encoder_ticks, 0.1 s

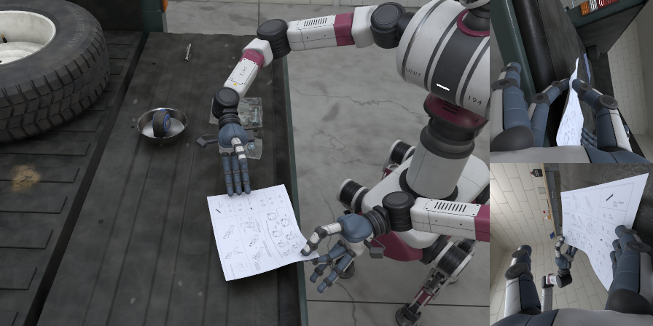R joints 72 62 114 88 150 34 -83, 704 -239 82, 51 82 -26, -13 -22 -97, 126, tips 0 -76 145, 23 74 147, 0 74 146, -23 74 147. L joints 98 28 68 101 -18 57 89, 743 27 57, 93 -34 -17, 2 -41 91, 0, tips 0 9 146, 23 -82 144, 0 -6 148, -23 -88 141. Torso joints 119. Camera 1270 353 882, -51 -53 -68, -73 69 2
2869,2750,3344,3049,3754,2431,1101,126,0,-76,145,23,74,147,0,74,146,-23,74,147,3163,2370,2826,3200,1841,2692,3065,0,0,9,146,23,-82,144,0,-6,148,-23,-88,141,119

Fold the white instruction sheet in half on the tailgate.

2867,2749,3343,3048,3753,2431,1099,126,0,-76,145,23,74,147,0,82,143,-23,83,143,3162,2365,2805,3198,1750,2716,3044,0,0,-4,140,23,-83,143,0,16,138,-23,-90,139,118
